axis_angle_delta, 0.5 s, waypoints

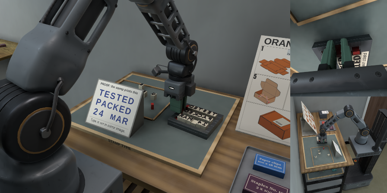R 520 -78 50, 0 0 -100, 100 -9 0, 13. Base. Camera -141 -353 469, 75 45 -47, 52 -86 0

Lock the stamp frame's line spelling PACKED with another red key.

position: 0.0 0.0 -0.4; rotation: 0.07 -0.05 1.00 0.6; gripper: 2.8
base: 0.0 0.0 0.0
